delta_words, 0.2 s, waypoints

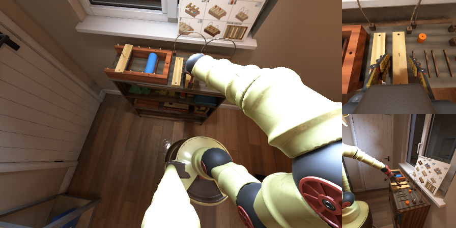R 122 549 492, 9 78 62, 99 0 -14, 60. Base. Camera 628, 0 93 36, 100 0 0

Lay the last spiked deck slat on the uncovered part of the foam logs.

R down 3 near 1 B500500500
